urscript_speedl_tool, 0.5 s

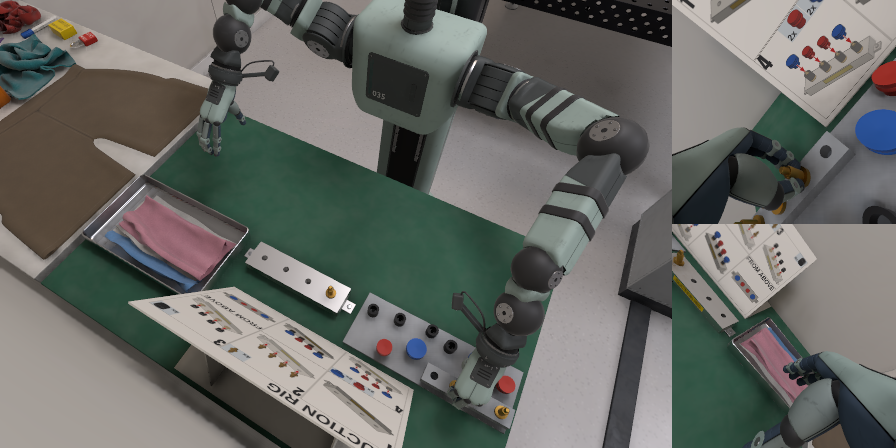R -235 626 607, 1 100 1, -50 1 -87, 81, tips 12 -11 103, 18 88 105, 4 90 105, -11 90 102. L 215 761 121, 0 100 -1, 49 1 87, 7, tips 12 -28 104, 21 -46 105, 8 -49 106, -8 -36 46. Base. Camera 802, -1 85 52, 100 1 0

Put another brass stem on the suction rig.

speedl(in_tool([0.000, 0.000, 0.000, 0.00, 0.00, 0.00]), a=5) # right
rq_move(0) # right
set_thumb([0.000, 0.000, 0.000]) # right
set_index([0.000, 0.000, 0.000]) # right
set_middle([0.000, 0.000, 0.000]) # right
set_ring([0.000, 0.000, 0.000]) # right
speedl(in_tool([0.015, 0.001, -0.067, -0.01, -0.01, 0.00]), a=5) # left
rq_move(255) # left
set_thumb([0.001, 0.002, 0.002]) # left
set_index([0.000, 0.000, 0.000]) # left
set_middle([0.000, 0.000, 0.000]) # left
set_ring([0.000, 0.000, 0.000]) # left
set_base([0.000, 0.000, 0.000])
